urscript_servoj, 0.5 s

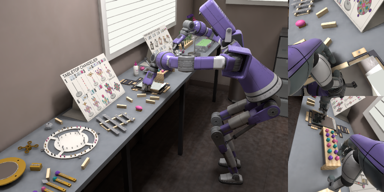R joints 113 74 -53 120 98 -75 1, 471 -229 153, 0 0 -100, 70 71 0, 39, tips 15 10 116, 15 84 117, 6 43 74, -10 40 66. L joints 136 35 -106 86 73 -83 135, 644 184 18, 16 -31 -94, -25 -93 27, 11, tips 18 -29 106, 17 -65 108, 7 -44 73, -10 -40 65. Torso joints 254. Base. Camera 256 1870 827, 21 -87 -45, -98 -22 -3
servoj([1.9809, 1.2948, -0.9285, 2.0968, 1.7160, -1.3160, 0.0235]) # right
rq_move(151) # right
set_thumb([0.015, 0.010, 0.116]) # right
set_index([0.015, 0.084, 0.117]) # right
set_middle([0.006, 0.043, 0.074]) # right
set_ring([-0.010, 0.040, 0.066]) # right
servoj([2.3670, 0.6075, -1.8587, 1.5085, 1.2808, -1.4563, 2.3554]) # left
rq_move(226) # left
set_thumb([0.018, -0.029, 0.106]) # left
set_index([0.017, -0.065, 0.108]) # left
set_middle([0.007, -0.044, 0.073]) # left
set_ring([-0.010, -0.040, 0.065]) # left
set_torso([0.254])
set_base([0.000, 0.000, 0.0000])

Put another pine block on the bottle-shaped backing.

set_index([0.016, 0.083, 0.116]) # right
set_middle([0.006, 0.044, 0.074]) # right
servoj([2.4227, 0.4698, -1.8891, 1.4280, 1.3123, -1.6694, 2.2759]) # left
set_middle([0.007, -0.044, 0.074]) # left
set_ring([-0.010, -0.040, 0.066]) # left
set_base([0.000, 0.000, 0.0001])
